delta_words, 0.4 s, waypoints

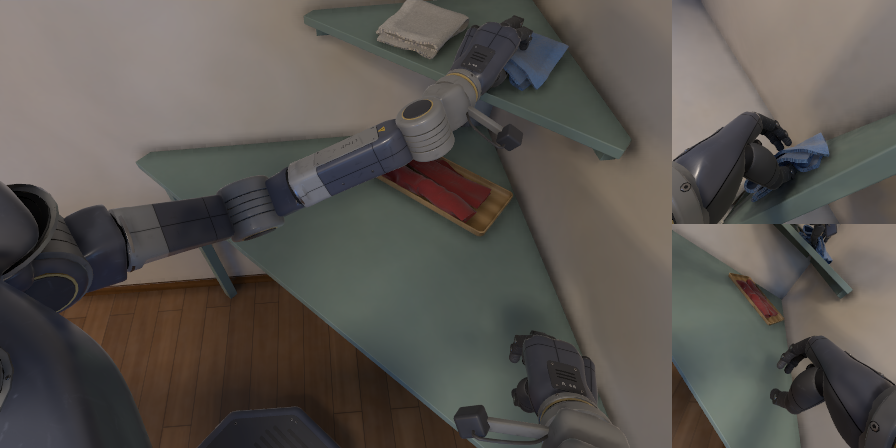R 223 584 164, 5 99 16, 28 -17 94, 32, tips 15 23 125, 23 70 125, 6 70 125, -10 40 66, -21 39 59. L 267 394 614, 55 50 67, -32 87 -38, 27, tips 15 -26 124, 24 -67 125, 6 -67 125, -10 -40 66, -22 -39 59. Base. Camera 776, -4 81 59, 100 5 0

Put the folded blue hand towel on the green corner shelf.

R right 0t500500500i500500500m500500500r500500499l500500500 L left 4 near 10 tipaway 1 open 1t500501500i500500500m500500500r500500500l500500500 B500500500
